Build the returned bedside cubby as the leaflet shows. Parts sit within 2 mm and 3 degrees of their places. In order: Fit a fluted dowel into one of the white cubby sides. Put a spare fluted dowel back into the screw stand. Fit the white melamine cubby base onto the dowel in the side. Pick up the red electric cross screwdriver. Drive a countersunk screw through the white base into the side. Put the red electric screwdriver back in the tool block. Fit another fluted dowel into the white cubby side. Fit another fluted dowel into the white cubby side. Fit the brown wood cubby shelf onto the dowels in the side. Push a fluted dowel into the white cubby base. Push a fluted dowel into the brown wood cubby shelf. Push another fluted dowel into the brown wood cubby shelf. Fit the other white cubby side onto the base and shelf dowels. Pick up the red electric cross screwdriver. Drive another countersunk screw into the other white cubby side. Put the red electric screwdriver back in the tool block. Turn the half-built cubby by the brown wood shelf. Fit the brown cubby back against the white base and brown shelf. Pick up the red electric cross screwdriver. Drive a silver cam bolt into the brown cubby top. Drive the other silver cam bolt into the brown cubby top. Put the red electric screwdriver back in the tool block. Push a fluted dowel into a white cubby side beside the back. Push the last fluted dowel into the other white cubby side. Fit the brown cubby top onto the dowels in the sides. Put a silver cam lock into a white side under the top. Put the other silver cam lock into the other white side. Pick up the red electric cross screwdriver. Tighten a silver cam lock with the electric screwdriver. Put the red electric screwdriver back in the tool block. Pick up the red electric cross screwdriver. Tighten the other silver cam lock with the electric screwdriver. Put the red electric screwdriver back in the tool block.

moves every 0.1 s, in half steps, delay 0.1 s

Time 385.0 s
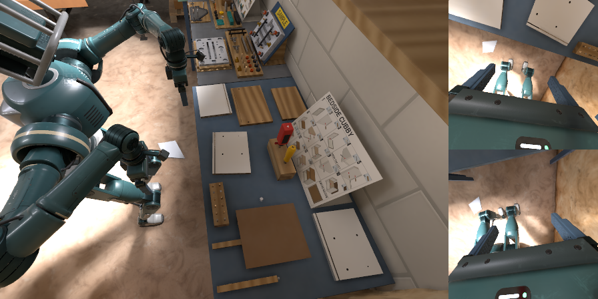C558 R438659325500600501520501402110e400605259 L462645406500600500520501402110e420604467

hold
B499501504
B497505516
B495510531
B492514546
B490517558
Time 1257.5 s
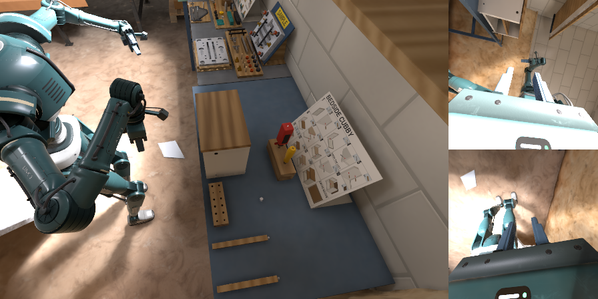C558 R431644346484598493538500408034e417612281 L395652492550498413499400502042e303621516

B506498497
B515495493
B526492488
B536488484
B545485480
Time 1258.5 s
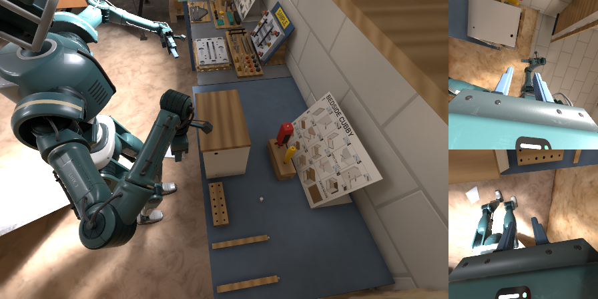C558 R472644333483598496525500403034e447612272 L457652482537498407499400502042e364621520

B559480472
B556481474
B550483477
B541486481
B532490485
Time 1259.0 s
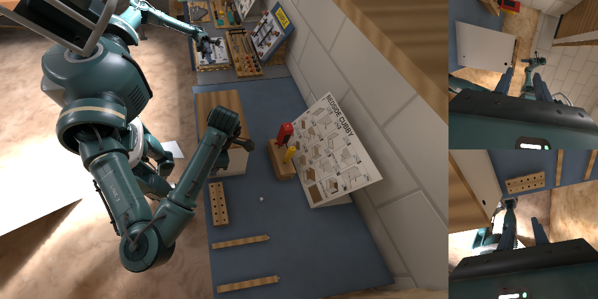C558 R496645322483598497516500401034e466612263 L494652472529498404500400502042e407621517

B523493490
B512496495
hold
hold
hold
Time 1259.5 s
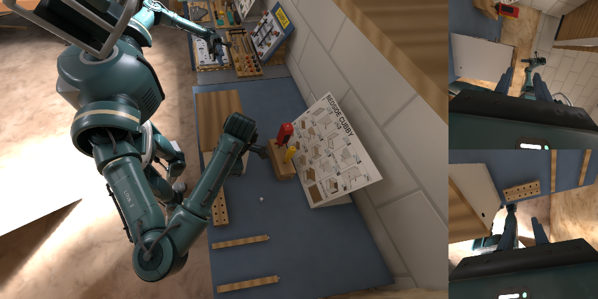C558 R500644320483598497515500401034e470612261 L499652470527498404500400502042e416621516

hold
hold
hold
hold
hold
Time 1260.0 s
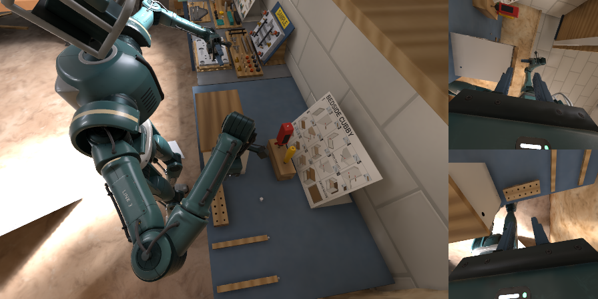C558 R500644320483598497515500401034e470612261 L499652471527498404500400502042e416621516

hold
R500500506500500500526
R500500517
R503500540501500497500
R505498562500500496500e544488530
R508498585501500493500e558476544
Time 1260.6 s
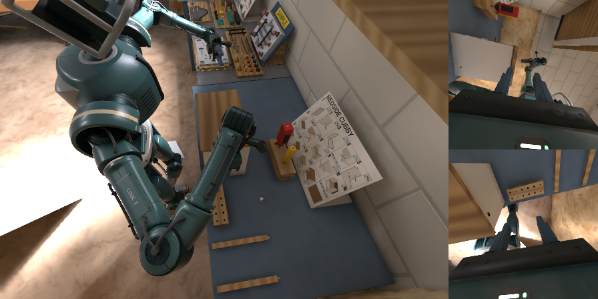C558 R501644331485599497515500401060e476611265 L500652470527498404500400502042e416621516

R510498601501500491500e567474560 Le500500500
R511500608501500491500e572482573
R511498610501502491500e567480577
R509498610503502490500e560468586
R509498610503500490500e553470591
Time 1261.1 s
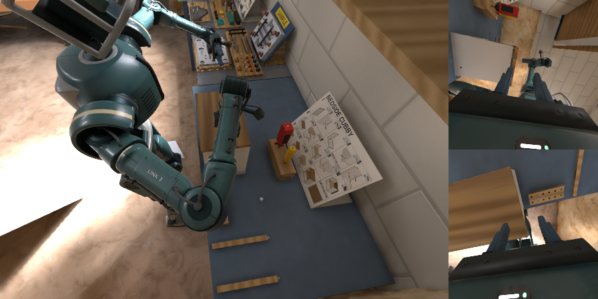C558 R503644357492600498514499401060e495604286 L500652470527498404500400502042e416621516

R509498608503500492500
R511498608503500492500
R511498597501500493500
R508498581501500493500
R505500556502500495500
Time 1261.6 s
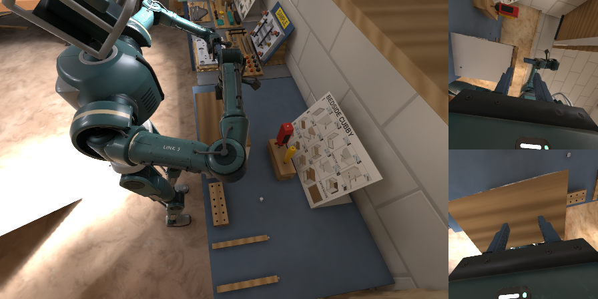C558 R505643384499600499514499401060e504601310 L500652471527498404500400502042e416621516

R504500531
R501500513501500497500
hold
hold
hold
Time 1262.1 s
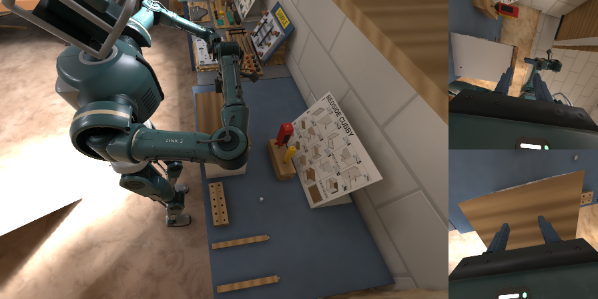C558 R505643388501600500514500401060e505600314 L499652471527498404500400502042e416621516

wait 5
R497510499
R494524500
R492540501
R493550503
R496546501
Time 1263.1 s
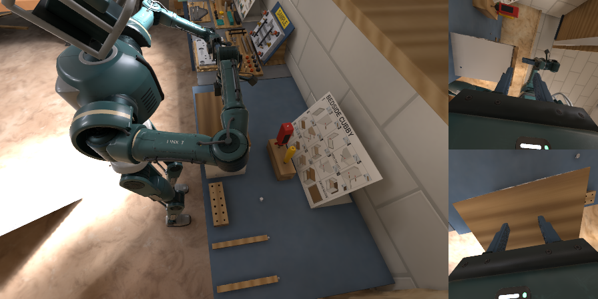C558 R504650388501600500514500401060e505604314 L499652471527498404500400502042e416621516

R498532501
R500518500
R500510500
hold
hold
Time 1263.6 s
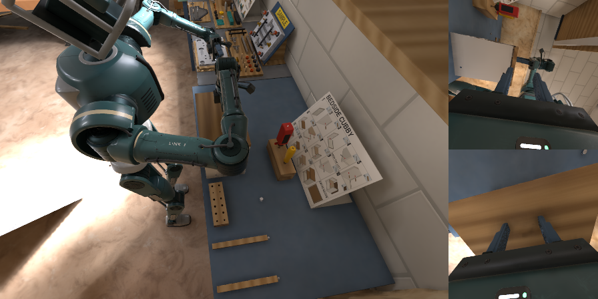C558 R503656389501600500514500401060e505607314 L499652471527498404500400502042e416621516

R500518500
R499532498
R499538498e501514502
R499546498e501514504
R499560498
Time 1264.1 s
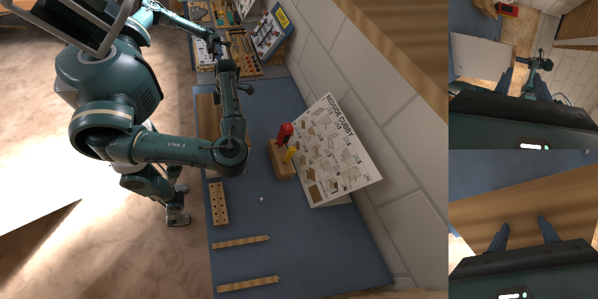C558 R503657389502600501514501401060e505607313 L499652470527498404499400502042e417620516

R499570498
R505502502500500500500 L507504501
R507504501
R505504502
L496494500
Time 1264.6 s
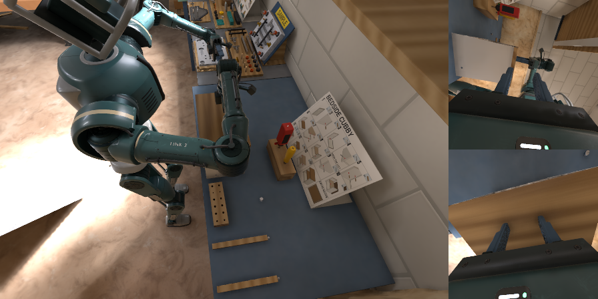C558 R504657389502600501514501401060e505608313 L499652471527498404500400502042e417621516

R497504499500500500500
hold
R500498500
R500486500
R500464500
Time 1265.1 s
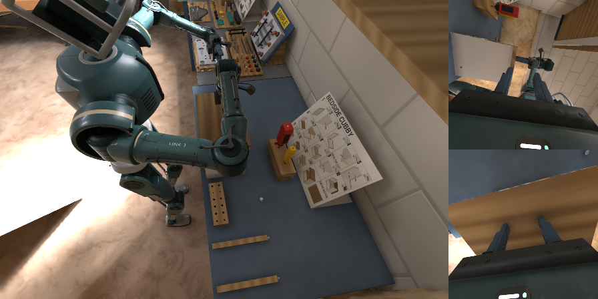C558 R504656389501600501514501401060e505607313 L499652471527498404500400502042e416621516

R500440500
R501434502
R501446502
R500466500
R500486500
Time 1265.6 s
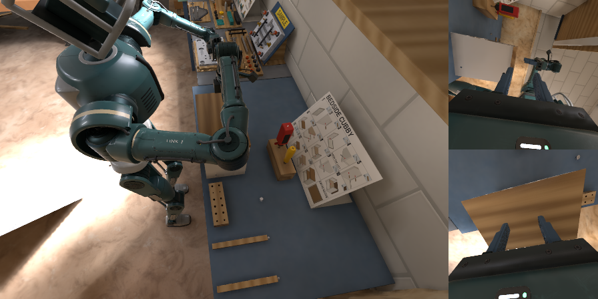C558 R504642389501600501514501401060e505600314 L499652471527498404500400502042e416621516

hold
hold
R502502495500498500468
R507502486501492497500
R519504467506482493500
R531506447510472492500e483508431
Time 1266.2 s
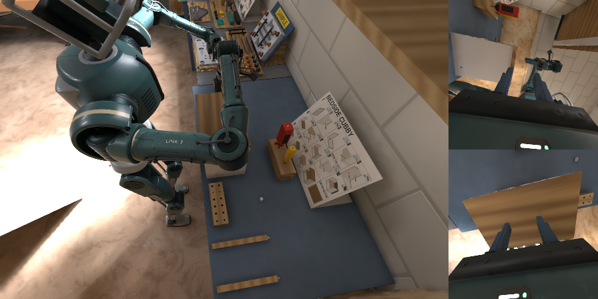C558 R505642387503600502518502402045e504601310 L499652471527498404500400502042e416621516

R542508427511462489500
R548508414514456486500
R552510408515452483500
R554510408515450483500
R552508408513450484500
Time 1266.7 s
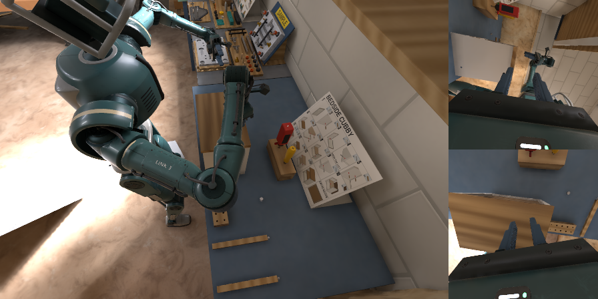C558 R520645363512597520558509419028e492608282 L499652471527498404500400502042e416621516

R550510409513452484500
R549514412513452484500
R548520414513454484500
R541538425512460487500
R532558440508466488500
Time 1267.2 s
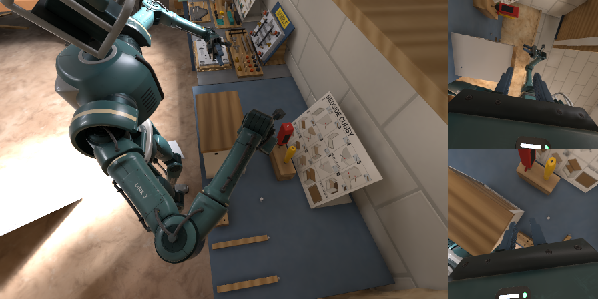C558 R533650340514592538587507452028e476613265 L499652471527498404500400502042e416621516

R525580454507474491500
R519592462506480493500e480518488
R516602465504482494500e490518496
R517602467503482492500
R515598468504484494500
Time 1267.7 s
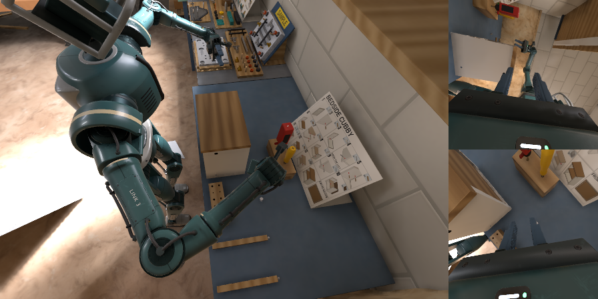C558 R539675330512588545596503471028e471619262 L499652471528498404500400502042e416620516

R514590471504486494500
R511570478504488494500
R507548484503492497500
R503526492
R501510497500498500500
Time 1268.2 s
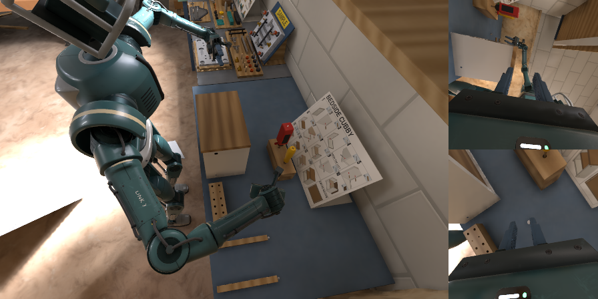C558 R541691325510586550598500479028e471625263 L499652471527498404500400502042e416621516

R500502500
hold
hold
R500504500
R500510500
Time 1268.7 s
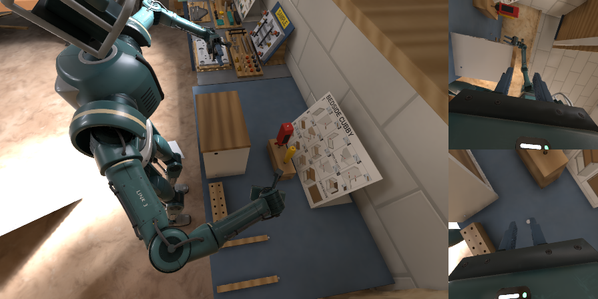C558 R541692325510586549598500480028e471625264 L499652471527498404500400502042e416621516

R502524499
R504538499499500498500
R504552499
R504558499
R504550499
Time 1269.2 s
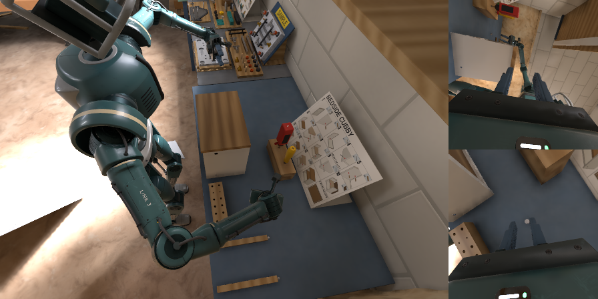C558 R542703324510586549598500480028e473630266 L499652471527498404500400502042e416621516

R504540499
R502524499
R502510499
R500504500498500501500e503496501
R500502500e504492500
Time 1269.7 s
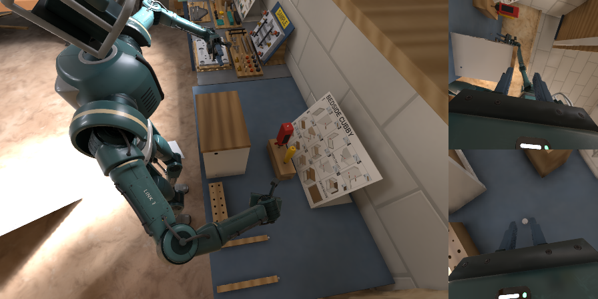C558 R543709324510587549598500480028e474633268 L499652471527498404500400502042e416621516

hold
hold
hold
R500502500
R501506502
R501512504
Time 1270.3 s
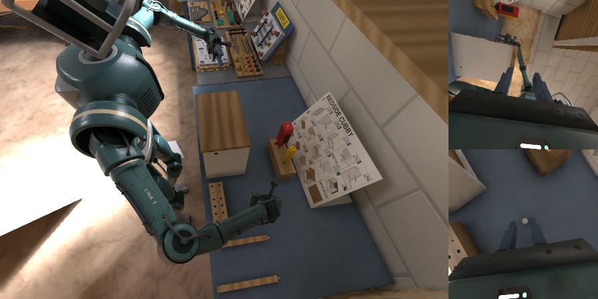C558 R543709324510587549598500480028e475632268 L499652471527498404500400502042e416621516

R503518503
R504524505
R503528507
R502526510
R501522508
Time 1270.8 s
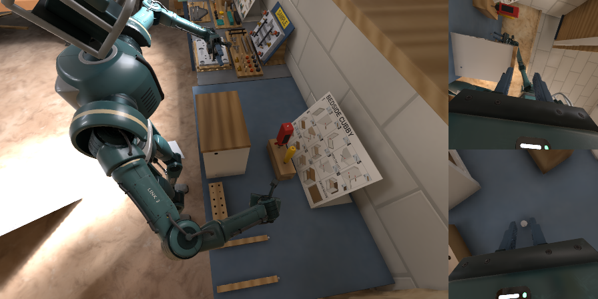C558 R543716326510587549598500480028e476636271 L499652471527498404500400502042e416621516

R500514504
R500506500
hold
hold
R500500500502500499472
hold
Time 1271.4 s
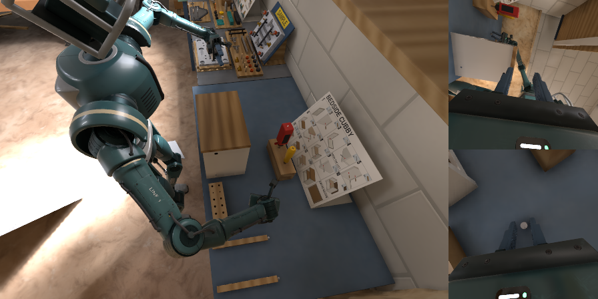C558 R543718327510587549598500480028e476637272 L499652471527498404500400502042e416621516

hold
hold
hold
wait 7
R500496500
R499488498
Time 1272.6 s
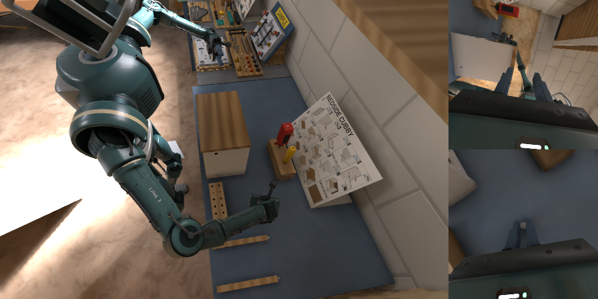C558 R543718327510586550598500480013e476637272 L499652471527498404500400502042e416621516

R500474496
R498462494499502503500
R491454495499508507500
R487454494500516515500
R480460499499524524500
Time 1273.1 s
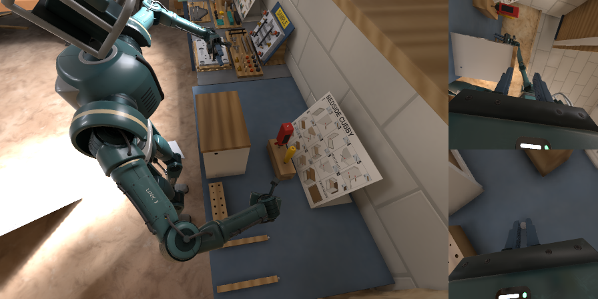C558 R542709325509587548597503476013e474632268 L499652471527498404500400502042e416621516

R473468502498532533500
R467474504498538538500
R468476506497540540500e506484500
R468478506497542542500e506482500
R466476507497542542500
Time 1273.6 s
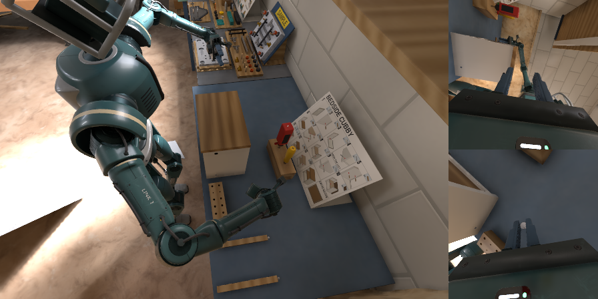C558 R534700326494589545575534443013e475627267 L499652471527498404500400502042e416621516

R466476507497542542500
R466476507497540542500
R467476509497540542500
R467476509497542542500
R467476509497542540500
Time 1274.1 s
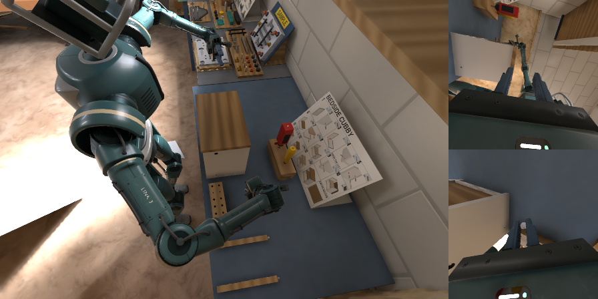C558 R525694328479585548535552422013e475625266 L499652471527498404500400502042e416621516

R469474508498542539500
R469474508498542539500
R467474509497542542500
R470474510497540542500
R470474510497540542500
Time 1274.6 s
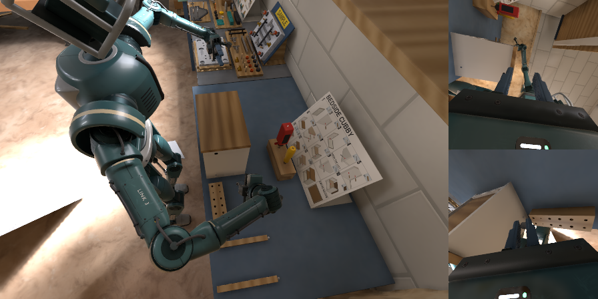C558 R516686330467575557477552418013e471623263 L499652471527498404500400502042e416621516

R470474510497542542500
R470474510497542542500
R470474510498540539500e479484485
R471474509498542539500
R474474510497542540500
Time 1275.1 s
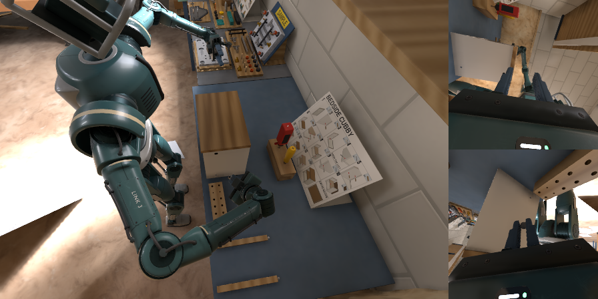C558 R508679333465563569431532435013e466620259 L499652471527498404500400502042e416620516

R472476511497540542500
R473474508499540541500
R473474508499542541500
R474474510497540540500
R475476514498538538500
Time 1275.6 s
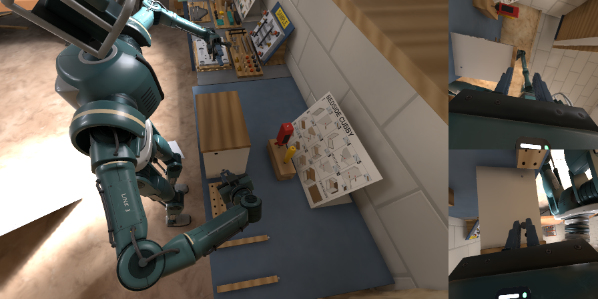C558 R500672336470553580406497467013e457617255 L499652471527498404500400502042e417621516

R480480519499532530500
R482486524498524522500
R488492529499514513500
R494496528500506506500
R497498520
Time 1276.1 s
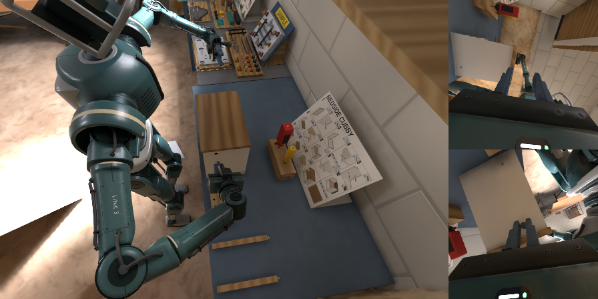C558 R496669341477549584403479485013e453615253 L499652471527498404500400502042e416621516

R500500511
R500500504
hold
hold
R500500500500500496500
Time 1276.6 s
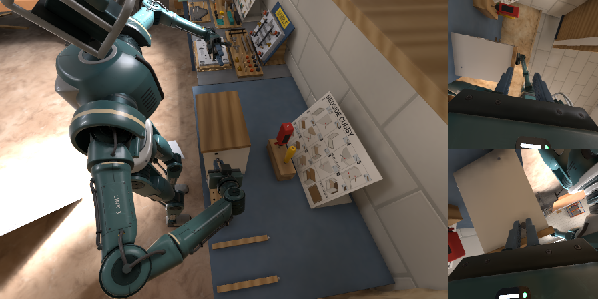C558 R496668344477549584403479485013e454615253 L499652471527498404500400502042e416621516

R500500500502500488500
R499500503502500478500
R498500505503502471500
R497500510503502471500
R498498512503502475500
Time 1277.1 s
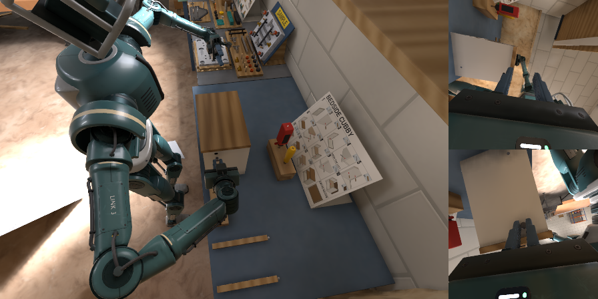C558 R496668345489550586401502486013e450613252 L499652471527498404500400502042e416621516

R498498518502500484500
R498500518
R499500513
R499500507
hold
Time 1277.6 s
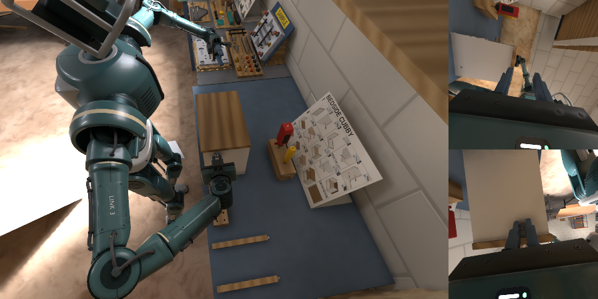C558 R495668349491550586401506486013e450614252 L499652471527498404500400502042e416621516

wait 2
R499500503
R500500504
R499500509
R499500513
R498500516
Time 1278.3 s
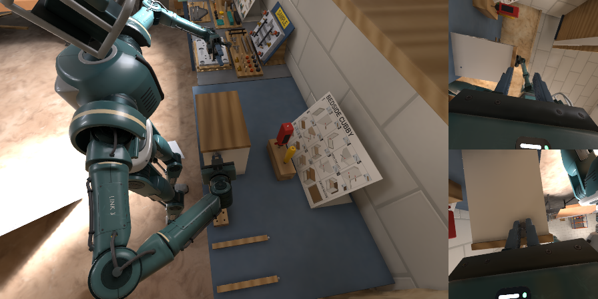C558 R495668349491550586401506486013e450614252 L499652470527498404500400502042e417620516

R497500514
R499500509
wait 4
R500500504
R499500503
R500500500
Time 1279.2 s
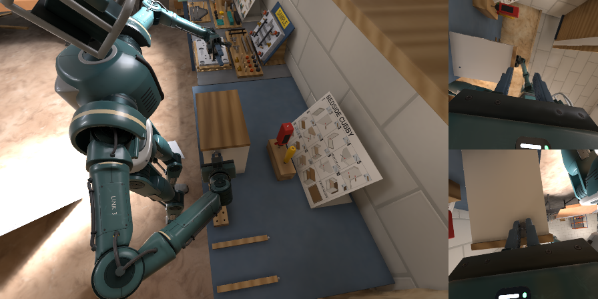C558 R495668351491550586401506486013e451614252 L499652470527498404500400502042e416621516

R501500497
hold
hold
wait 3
R499498498
hold
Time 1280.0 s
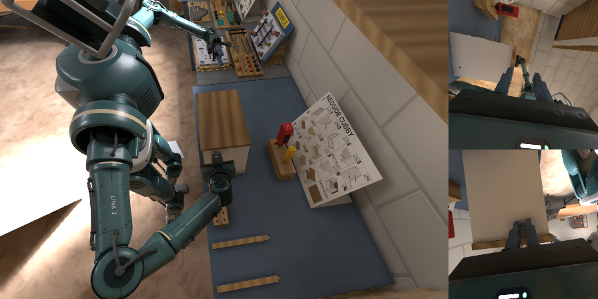C558 R495668350491550586401506486013e451614252 L499652471527498404500400502042e416621516

hold
hold
R500500504
R499500507
R499500507
R499500509
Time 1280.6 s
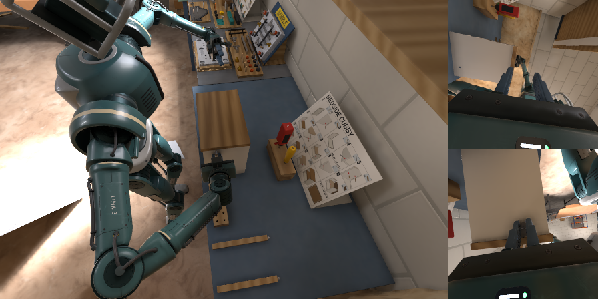C558 R495668351491550586401506486013e451614252 L499652471527498404500400502042e416620516

R499500509
R499500509
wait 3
R500500504
hold
R500500506
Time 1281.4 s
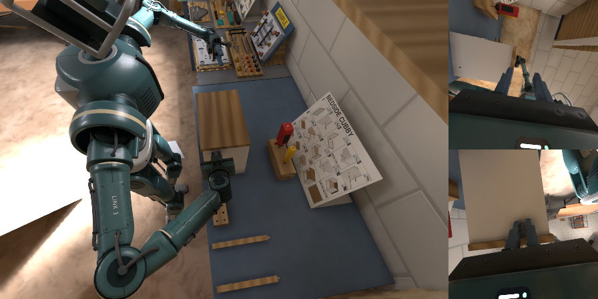C558 R494668352491550586401506486013e452615253 L499652470527498404500400502042e417621516

hold
hold
hold
hold
R500500506500500500510
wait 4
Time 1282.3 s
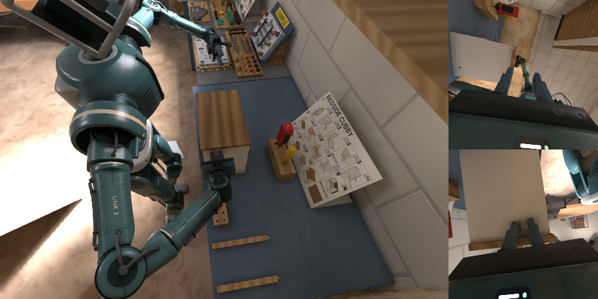C558 R495668353491550586401506486023e452615253 L499652470527498404500400502042e417621516

hold
R498500501
R498500490
R502502482
R503502480
R503500486500500500478
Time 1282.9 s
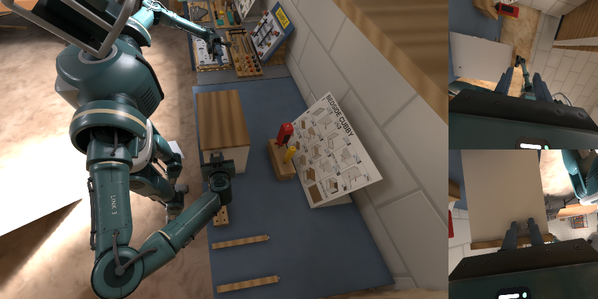C558 R495668349491550586401506486023e450614252 L499652471527498404500400502042e416621516

R500500496
R500500504
R497500510
R499500513
R500500515
